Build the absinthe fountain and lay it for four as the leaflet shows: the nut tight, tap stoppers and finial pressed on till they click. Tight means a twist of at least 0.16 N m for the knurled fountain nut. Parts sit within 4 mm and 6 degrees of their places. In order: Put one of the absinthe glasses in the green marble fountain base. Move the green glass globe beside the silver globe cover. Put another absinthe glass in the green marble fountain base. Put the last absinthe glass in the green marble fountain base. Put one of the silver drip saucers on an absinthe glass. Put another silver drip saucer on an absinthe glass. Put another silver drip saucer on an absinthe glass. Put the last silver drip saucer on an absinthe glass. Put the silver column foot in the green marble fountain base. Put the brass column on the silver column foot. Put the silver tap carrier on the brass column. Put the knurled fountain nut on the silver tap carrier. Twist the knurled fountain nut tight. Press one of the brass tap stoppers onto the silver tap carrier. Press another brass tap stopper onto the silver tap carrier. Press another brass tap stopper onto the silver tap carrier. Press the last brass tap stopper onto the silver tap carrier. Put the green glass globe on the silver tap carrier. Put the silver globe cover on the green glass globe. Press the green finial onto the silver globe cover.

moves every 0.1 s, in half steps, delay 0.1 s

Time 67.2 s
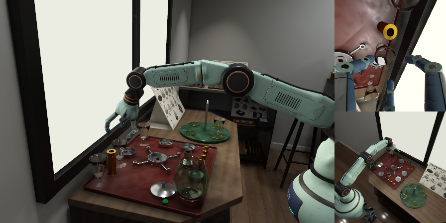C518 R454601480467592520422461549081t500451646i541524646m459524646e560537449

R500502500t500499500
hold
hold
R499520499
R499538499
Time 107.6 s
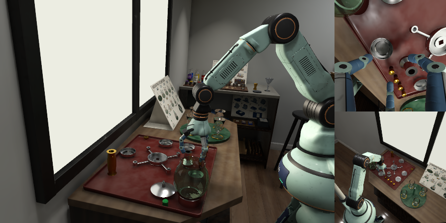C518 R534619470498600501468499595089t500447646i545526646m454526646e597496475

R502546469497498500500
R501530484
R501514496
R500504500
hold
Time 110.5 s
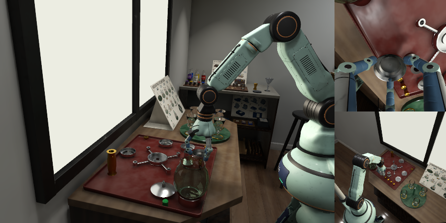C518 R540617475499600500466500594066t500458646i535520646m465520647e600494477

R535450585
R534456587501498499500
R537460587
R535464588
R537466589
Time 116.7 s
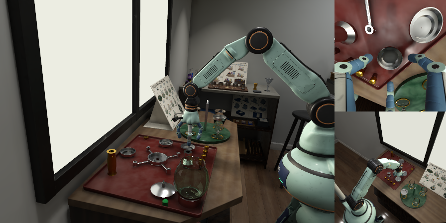C518 R531626524500600499508501600090t500447647i546527646m454526647e592506501

R499514499
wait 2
R500500500
hold
R500502500
R500514500
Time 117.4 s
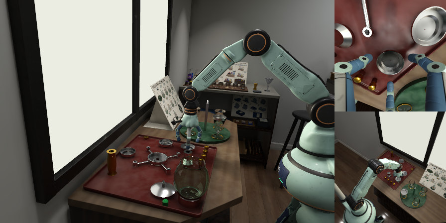C518 R530630523500600499509501600090t500447647i546527646m454526647e590508502

R499526499t500505500i495497500m504498500
R499530499
R500524500t500505500m504498500
R500514500t500503500i496498500m504498500
R500506500t500507499i491495499m510494499
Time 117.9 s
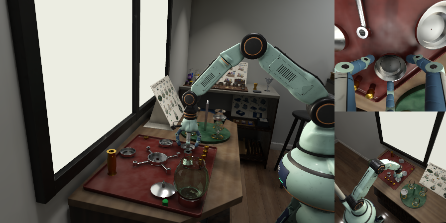C518 R530636523500600499509501600080t500452647i541524646m458524647e588511502

Rt500501500i499500500m501499500
Rt500505500i496498500m504498500
Rt500502500m502499500
Rt500508499i490494499m510494499
Rt500512497i485491496m516491496
Rt500514497i483490495m517490495
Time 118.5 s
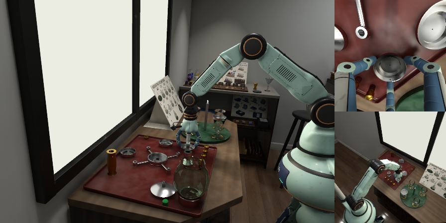C518 R530637523500600499509501600069t500457646i536521646m463521646e587512503

hold
hold
R504470504i484491496
R513438510500498500500
R528420520500496500500
R539414531500494500500
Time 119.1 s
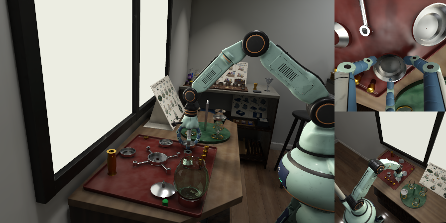C518 R531630524499600500509500600067t500458646i536520646m465520646e591507502

R548414542500492500500
R557422548501492499500
R562426553500492497500
R565430556499492499500
R570438560499490499500
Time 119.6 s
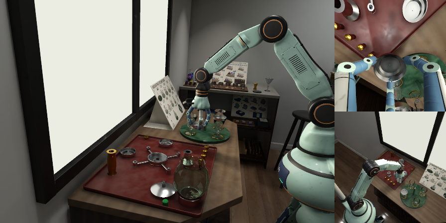C518 R545608536499600500502500600067t500458646i536520646m465520646e607493503

R571446564501490499500
R573454569501490499500
R573460574500490497500
R570470577500492497500
R569478581501492499500
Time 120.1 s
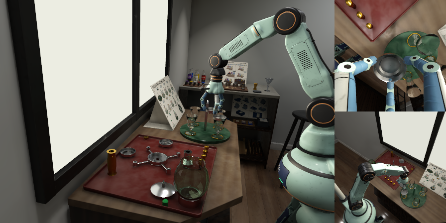C518 R564594554499600499492501600067t500458646i536520646m465520646e621486505

R565488589501490499500
R558496593500490497500
R544510599501492499500
R530522600501492499500
R517532590500494500500
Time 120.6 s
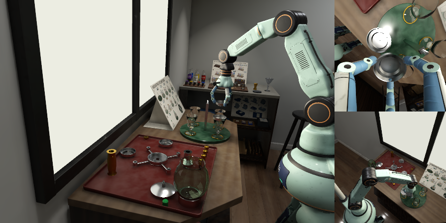C518 R581591578500600499484501599067t500458646i536520646m465520646e625489515

R509540578500494500500
R505542556
R503540538503498500500
R499526518
R499512504
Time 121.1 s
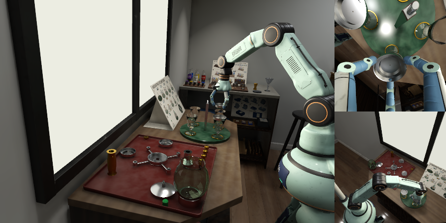C518 R583601597500600499479501598067t500458646i536520646m465520646e622500530

hold
Rm515490496
R500500500
hold
hold
R500504503
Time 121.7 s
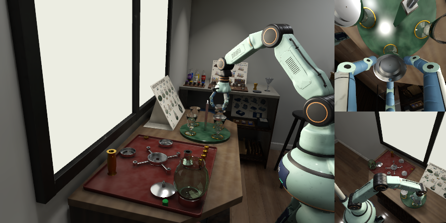C518 R583603597500600500479500598067t500458646i535520646m465520646e621500531

R502508504
R502510504
R500510503
R499510501
R500510500
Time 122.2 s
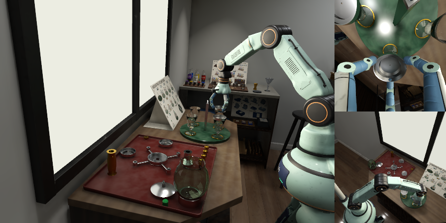C518 R583605598500600499479500598067t500458646i535520646m465520646e621501532

R500510500
R500510500
R500510500
hold
R500500500
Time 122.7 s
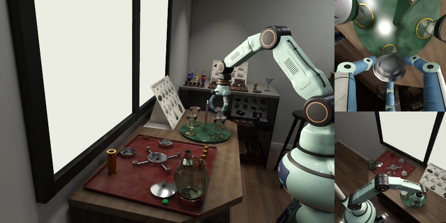C518 R583608598500600500479500598067t500458646i535520646m465520646e621502533

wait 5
Rt500512498
Rt500506499i493496498m507495498
Rt500499500i501500500m499500500
Rt500498500i502501500m498501500
Rt500496500i503502500m497502500
Rt500496500i503502500m497502500
hold
Rt500499500i503502500m497502500
hold
hold
hold
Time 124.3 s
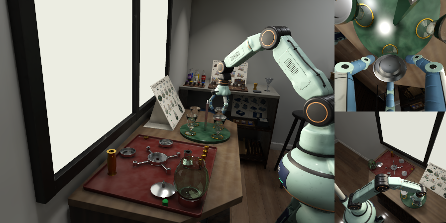C518 R583608598500600500479500598079t500452646i541524646m459523646e621502533

R500474492
R501446482500502500500i500500501
R499434458500506500500
R495440432499508499500
R489450415500510500500
